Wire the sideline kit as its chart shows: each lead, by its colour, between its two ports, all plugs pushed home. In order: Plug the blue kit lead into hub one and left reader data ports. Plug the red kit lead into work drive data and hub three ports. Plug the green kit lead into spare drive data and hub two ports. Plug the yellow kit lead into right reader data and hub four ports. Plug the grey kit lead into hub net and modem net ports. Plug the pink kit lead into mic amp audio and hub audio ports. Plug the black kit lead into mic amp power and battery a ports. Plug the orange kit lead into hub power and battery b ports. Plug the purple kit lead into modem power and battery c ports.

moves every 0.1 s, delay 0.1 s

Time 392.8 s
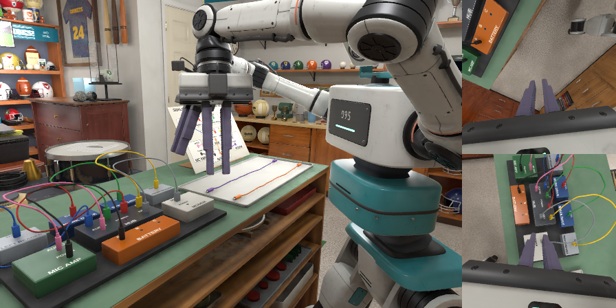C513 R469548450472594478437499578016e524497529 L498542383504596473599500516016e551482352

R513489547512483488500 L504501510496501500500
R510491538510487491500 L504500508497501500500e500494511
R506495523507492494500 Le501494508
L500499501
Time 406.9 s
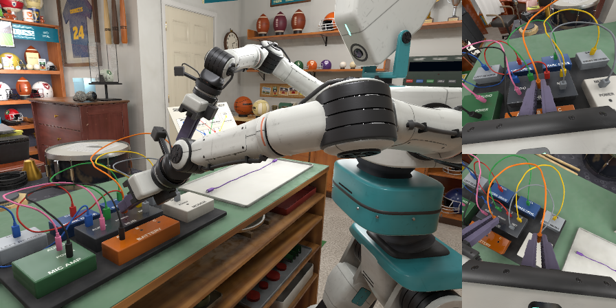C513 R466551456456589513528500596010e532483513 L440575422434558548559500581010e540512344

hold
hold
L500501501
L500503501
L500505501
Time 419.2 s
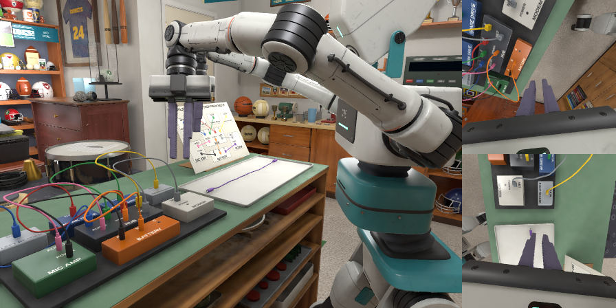C513 R474543504494600494431500572016e542495536 L475542414499594466600500497016e528486379

B500500423
B500500423
L500500500 B500500424
R500500500501500500500 B500500427
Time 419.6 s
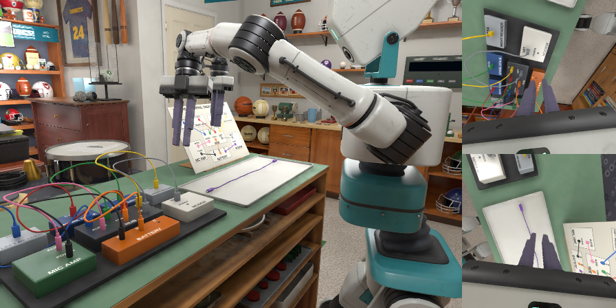C513 R491543534493600495450500586016e565495550 L471542447492594467597499474016e514486401

B500500431
B500500438
B500500447
B500500456
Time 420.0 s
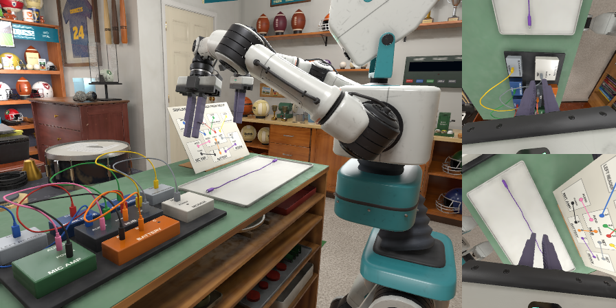C513 R514543559492600498470500595016e592495558 L475542478485594470589500453016e506486427

L499500499 B500500466
R499500499 B500500478
L499500498 B500500490
R499500498
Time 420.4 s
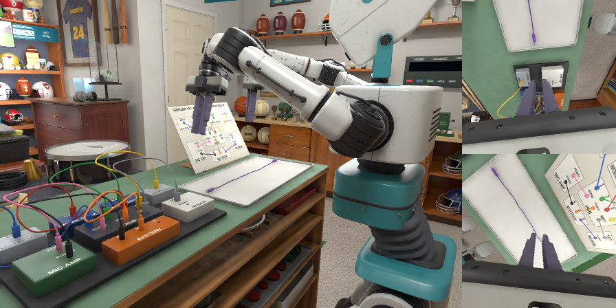C513 R522543566492600498477500597016e599495559 L477542488482594471585500447016e505486434

R499500499
hold
hold
hold
hold
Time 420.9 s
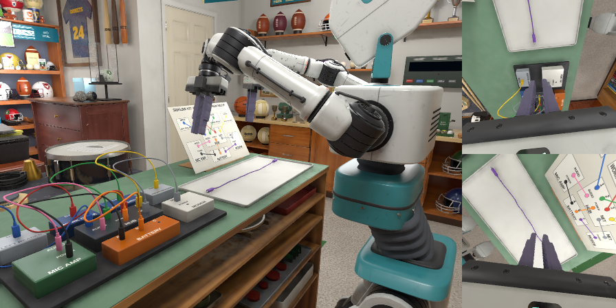C513 R522543565492600498477500597016e599495559 L477542488482594471585500447016e505485434

R509510509501495495500 L502510503498500501500
R518521519503489490500 L505521507496501502500
R524530527504485486500 L506530511495501503500
R527533530506483484500 L507533512495501504500
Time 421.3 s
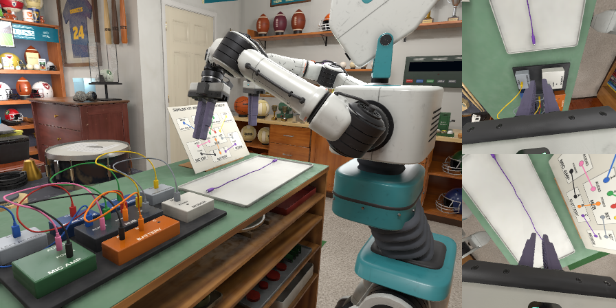C513 R527549571502600501466500594016e598497559 L478548490480593468584499446016e505487436

R529534531508482484500 L507535511495501504500
R530534531509482485500 L507535511495501504500
R530534531509482485500 L508534512494501504500
R529534531510482486500 L508534512494501504500
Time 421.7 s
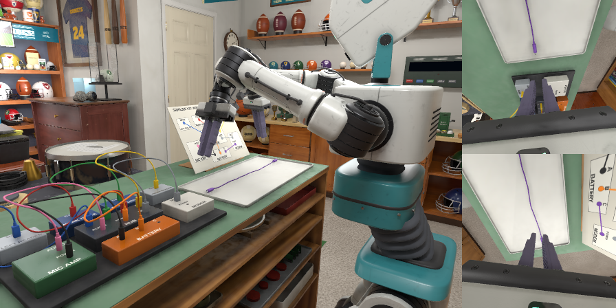C513 R539564585522596516442500582016e598503561 L481563495475588461584500446016e506494446

R529535531512482487500 L507535512495501504500
R528533530512482488500 L507534511495501505500
R525529527511484489500 L507530510495501504500
R520524522509487492500 L505524508497501503500
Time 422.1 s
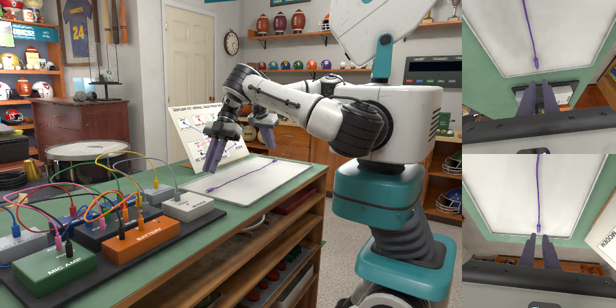C513 R552580600533584542421500561016e604508567 L485579500468582452583500445016e512506460

R511514512506493496500 L502514505499501502500
R504504503502498499500 L501504502
hold
hold
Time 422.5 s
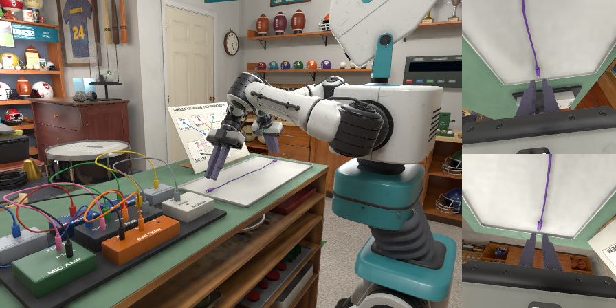C513 R555583603533581549417500555016e606509569 L486583501467581451583500444016e514509462

hold
hold
L499500499
hold
hold
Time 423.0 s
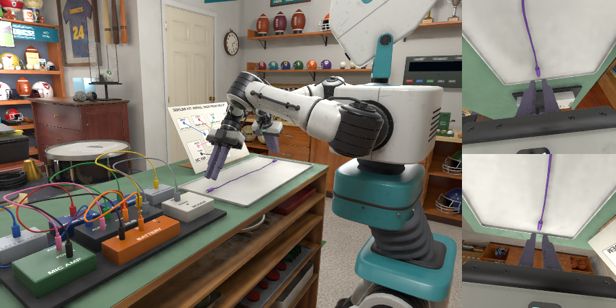C513 R555583603533581549417500556016e606509569 L485583501467581452583501444016e513509462

hold
R500507500 L500508500
R500514500 L500515499499500499500
R500517500 L499517500
R500515500 L499515500
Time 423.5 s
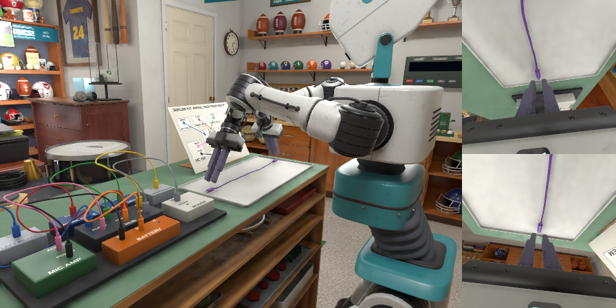C513 R555586603533581549417500556016e605511569 L485586501467581451583500444016e513511462

R501513500 L501513500
R501511500 L501510500
R500508501 L500508500
R500506501 L500506500
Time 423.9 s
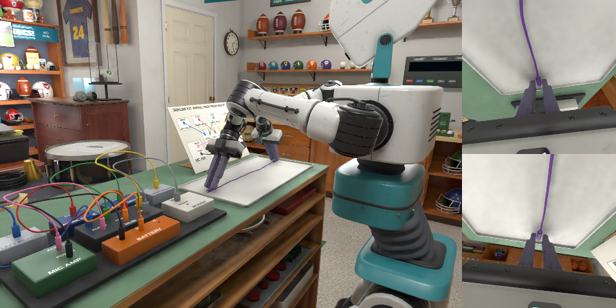C513 R555592603533581549417500556016e605514569 L485592501467581451583499444016e513514463

R500503500 L500504500
hold
hold
R500502500500501500484 L500502500500500500484
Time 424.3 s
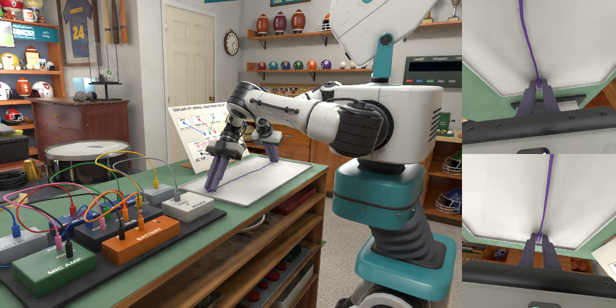C513 R555593603533581549417500556016e604514569 L485593501467581451583500444016e513515463

hold
hold
hold
hold
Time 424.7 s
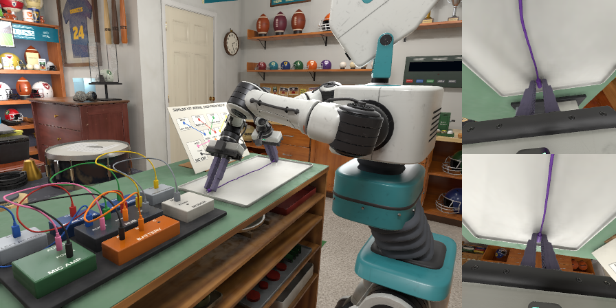C513 R555593603533581549417500556010e604515569 L485593501467581451583500444011e513515463

hold
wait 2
R498492499498500501500 L501494501501500498500
R497480496496500503500e505487501 L501485502503500497500
R494468490494504505500e506481499 L500474502506498496500
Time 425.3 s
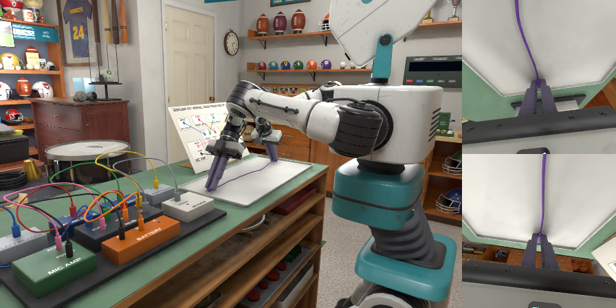C513 R555590602532583546417500556010e605512569 L485590502468582453583499444010e512513462

R490461482491508507500 L500469500508497494500e490475483
R484457474489512509500 L497466500511495492500
R480455468488515511500 L495464500514494491500
R479455465488517512500 L495462500517493490500
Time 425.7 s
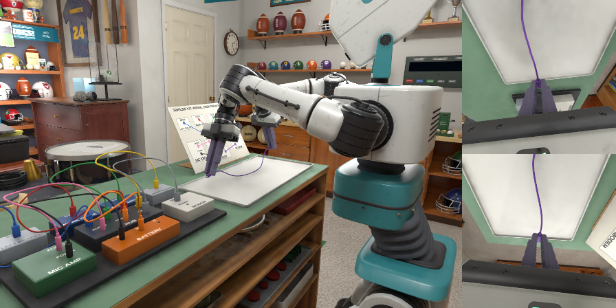C513 R550574593527591531426500567010e606506568 L485578502478590463586500448010e509504455

R480457464488518513500 L495462499517492490500
R480464465491519512500 L494463499517491490500
R480473467493521511500 L494466500517490491500
R480480467495523509500 L493471500516489493500
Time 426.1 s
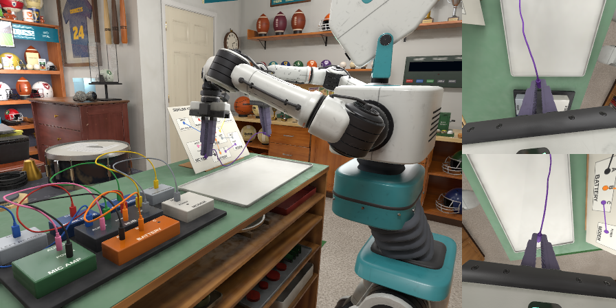C513 R540555576514599508451500587010e605499565 L482560501496599490592500461010e500495435

R481483467496524509500 L493476499515487494500
R481485467497524509500 L493479499514485495500
R481485468498524509500 L492481499514484496500
R481485468499524509500e501487494 L492482500514484497500
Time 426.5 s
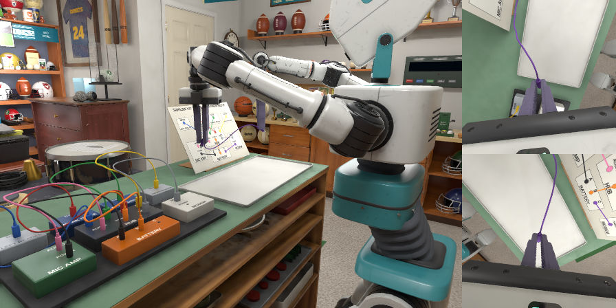C513 R533549563504600501481500598010e605496563 L479551501502599510598500479010e497494424

R481485468500524509500 L492482499514485498500e497496467
R483487471500521508500 L494483499513487499500
R487490477500517507500 L495487500511489500500
R492494487500510504500 L497494500506494500500
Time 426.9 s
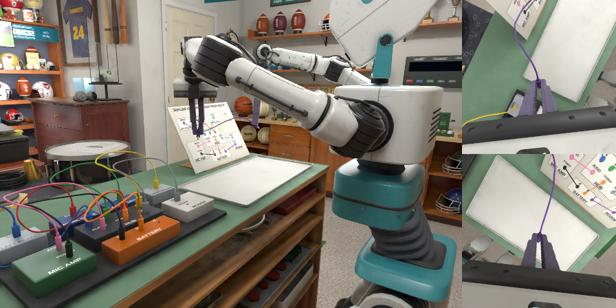C513 R526543550491600502514500599010e605491560 L476543501500595530600500500010e496492411

L499498500
hold
hold
hold
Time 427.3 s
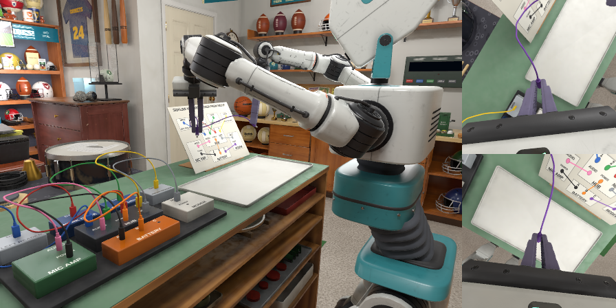C513 R525542548489599502520500598010e604490559 L476542501499594533600500504010e496493407

L500500500500499500500
hold
B500500503
B500500513
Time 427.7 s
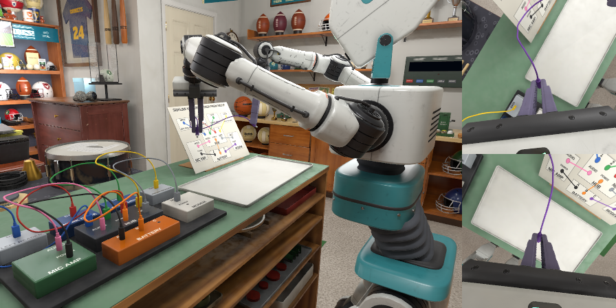C513 R525542548489599502520500598010e604490559 L476542501499594533600500505010e496493407

B500500527
R499500499 L499500498 B500500542
R499500498 B500500553
B500500562
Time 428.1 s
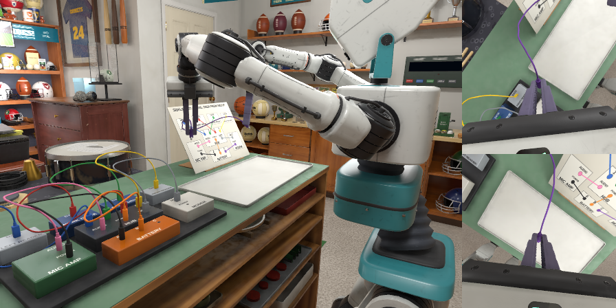C513 R515542539489599501510500599010e596490559 L471542487495594533599500514010e499493398

L500500499 B500500569
R499500500 B500500573
L500500499 B500500573
R500500499 B500500571
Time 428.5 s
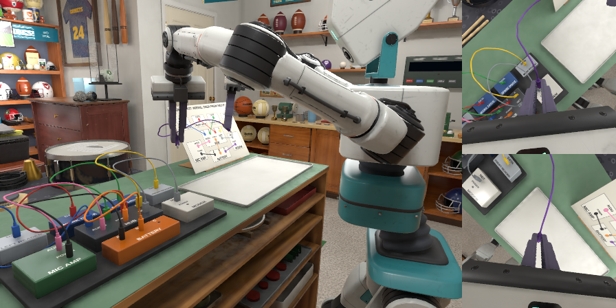C513 R496542513490599499487500599010e567490550 L465542452488594531593500537010e515493370

B500500566
B500500558
R500500501 B500500547
L500500501 B500500534
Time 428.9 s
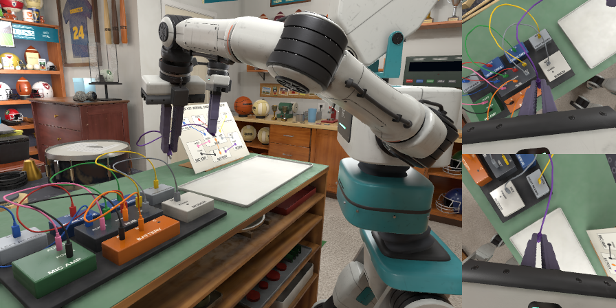C513 R487542492490599497471500596010e553490542 L466542428483594529586500552010e527493356

R500500502 L500500502 B500500520
B500500508
R501500502 L500500502
hold
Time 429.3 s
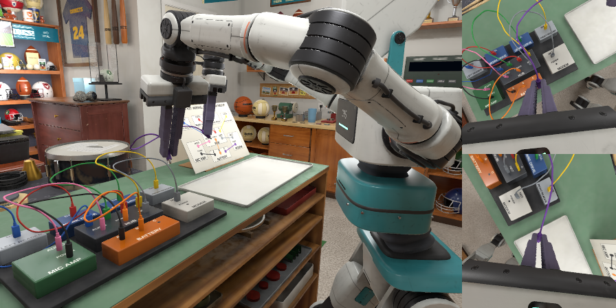C513 R484542486490599496466500594010e546490538 L468542420482594528583500556010e534493351

hold
hold
R500503489499506503500 L498508498505495504500
R501506479498512507500 L495516496511490508500
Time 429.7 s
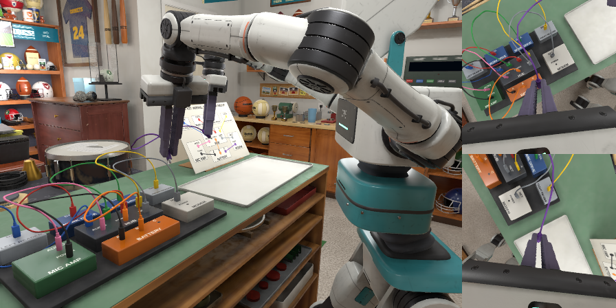C513 R485542486489599496467500594010e546490538 L467543421481594528582500557010e533493351

R502507470498515509500 L494522493515487512500
R501508467498517510500 L493525493517485514500
R500509466499519511500 L492528494516485515500
R500509465500519511500 L493530495515487515500
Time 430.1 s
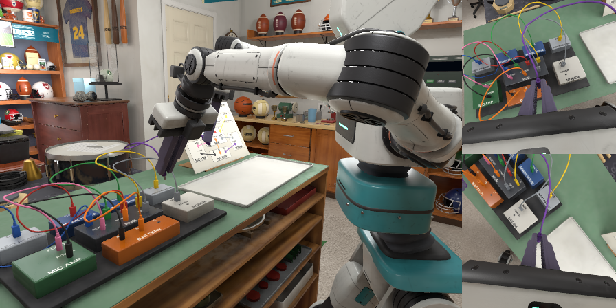C513 R485546473475597498490500600010e547488536 L464553418457580540569500573010e541501336

R501509464500519511500 L494533499512491514500
R501509465501519511500 L494538502510495511500
R501508470501517510500 L494538504507498509500
R501507475501513508500 L495533503505499507500
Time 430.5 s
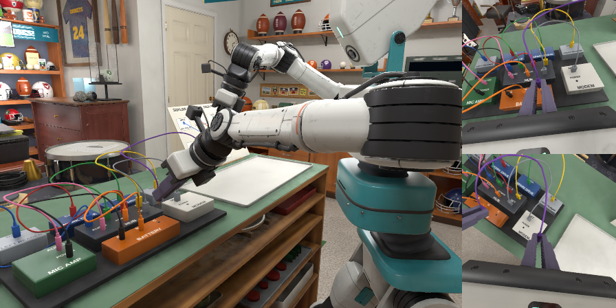C513 R486550458460591508519499598010e545483523 L462568418438563547560500580010e547512327

R501504487501507505500 L497519502e497510501
R500501496
hold
hold
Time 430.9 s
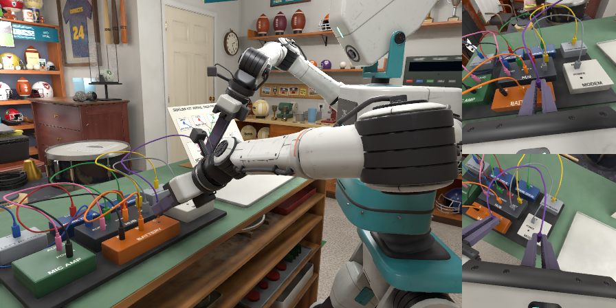C513 R486551453455588513528500596010e545481513 L461575419435559548559500580010e546517327

R500500500
hold
hold
hold
hold
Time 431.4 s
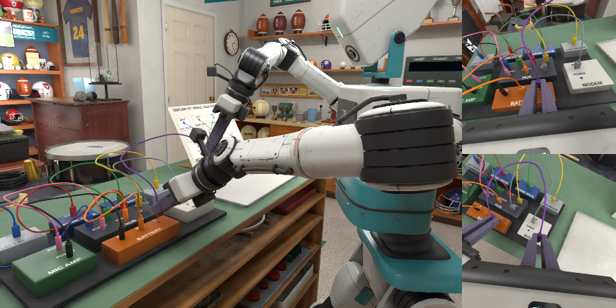C513 R486551453455589513528500596010e545481513 L461575419435559548559500581010e546517327

R500500500500501500500
hold
R500500500500500500500
L500502500
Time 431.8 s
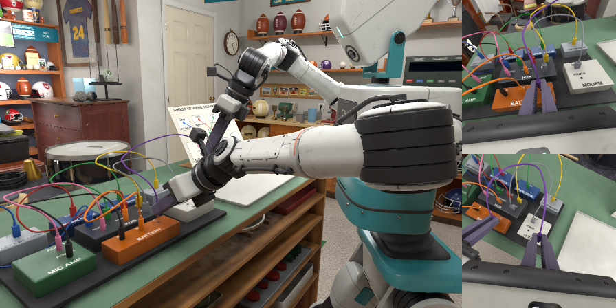C513 R486551453456589513528500596010e545481513 L461575419435559548559500581010e546517327

L501504501
L501505501
L501505500
L500505500
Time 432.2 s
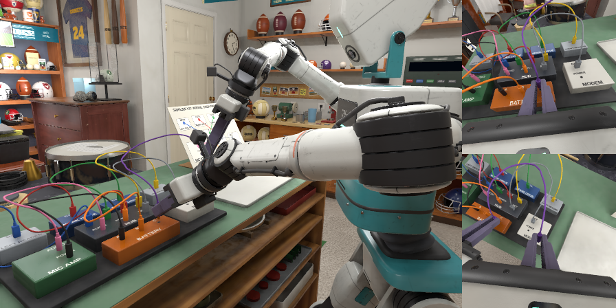C513 R486551453455589513528500596010e545481513 L461576419435559548559500581010e546518327

L500505500
L500505500
L500505500
L500506500
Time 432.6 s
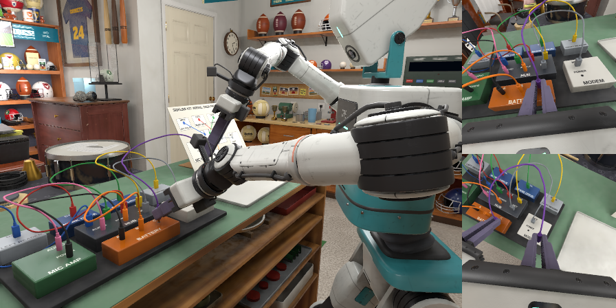C513 R486551453455589513528500596010e545481513 L461578419435558548559500580010e546519327

L500507499
L500508499
L500509499500500499500
L500511500
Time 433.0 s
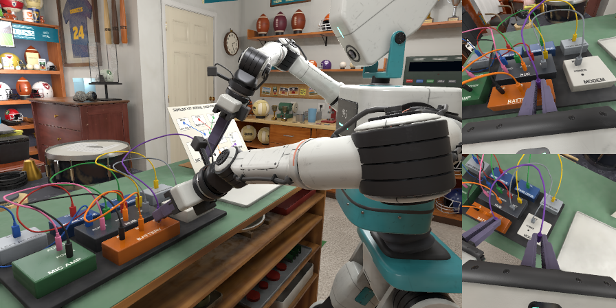C513 R486551453455589513528500596010e545481513 L461579419434558548560500580010e546520327

L500512500
L500511500
hold
hold
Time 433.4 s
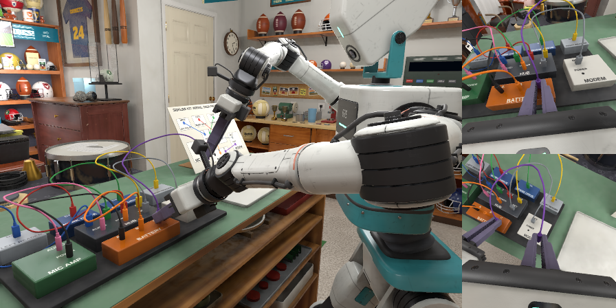C513 R487551453455589513528500596010e545481513 L461580419434557549560500580010e546521327

L500504499
L500500500499500498514
hold
hold
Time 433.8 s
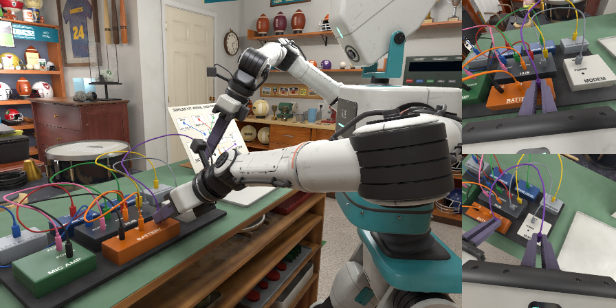C513 R486551453456589513528500596010e545481513 L461580419435558549560500580010e546521327

hold
R499501499500500501500 L501498499
R493506494502500507500 L506491495
R486512489505500514500 L512483491
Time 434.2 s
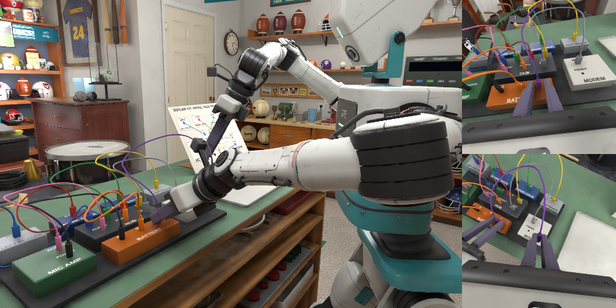C513 R486552453454588513528501596010e545481513 L461580419435559548560500580024e546520327

R482517485507500520500e501498467 L515473488e520489487
R480522485507500522500e500502462 L516465486499501499500e522486487
R483530490505500519500e496510465 L514461485497503496500
R487536496504500514500e489522476 L511463483494506493500
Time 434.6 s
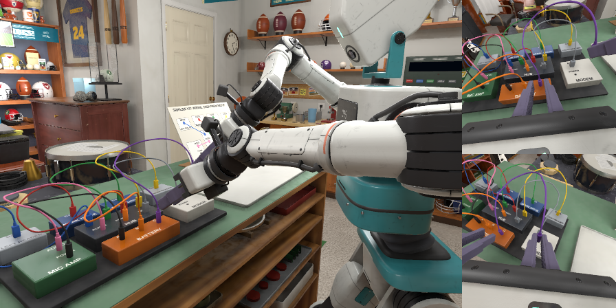C513 R478560447431570521528500596010e545481500 L468567413436560548560500580024e554516322

R491536500503499510500e483532489 L508469481491510490500
R494531501502499507500e483533497 L507475480488514487500
R497518501501500504500e489522500 L507478479485516486500
R499506500 L507479479484516486500
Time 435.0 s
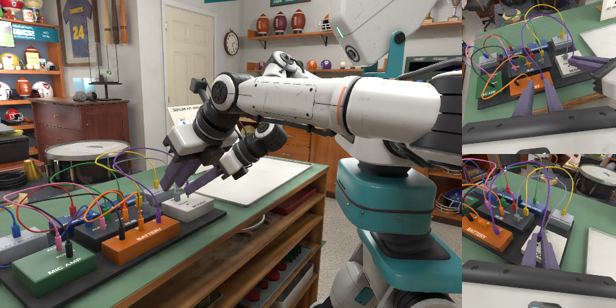C513 R475575446422559523528500596010e539493494 L472554405454575547572500569024e558510321

L507479478483516487500
R500500500 L506480478483516488500
L505482480484514490500
L505485484486511493500
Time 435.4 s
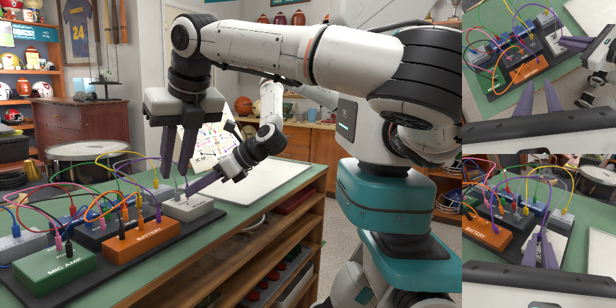C513 R474575446422558523528500596010e538495494 L475545395480591535586500550024e550501329

L503491491491506496500
hold
hold
L499501500500500500500
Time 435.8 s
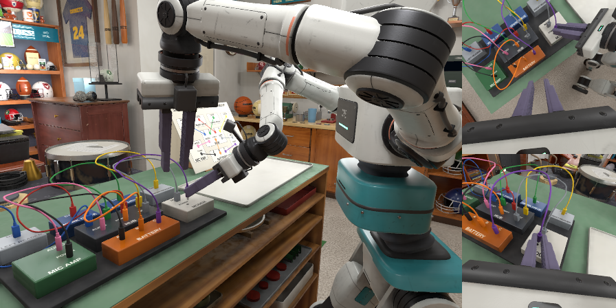C513 R474575446422558523528500596010e538495494 L476542392487596526590500544024e546496334

hold
L500500500
hold
R500500501
hold
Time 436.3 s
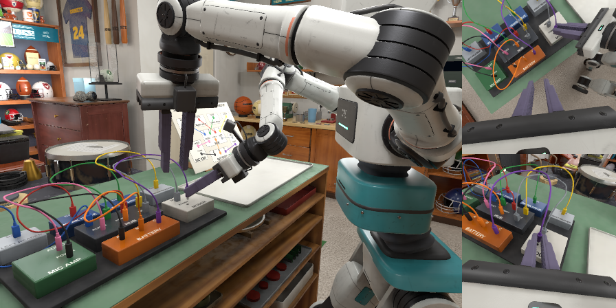C513 R474575446422558523528500596010e538495494 L476542392487596527590500543024e546496334

hold
hold
R500502500
R500504500e497507501
R500505499500500501500e496510502
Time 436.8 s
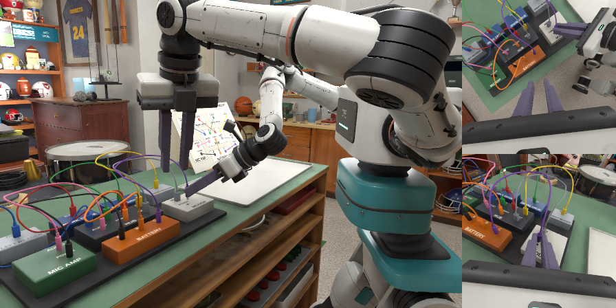C513 R474575447422558523528500596010e537496494 L476542392487596527590500543024e546496334

R500505500e495512503
R500505500
R500506500
R500505500
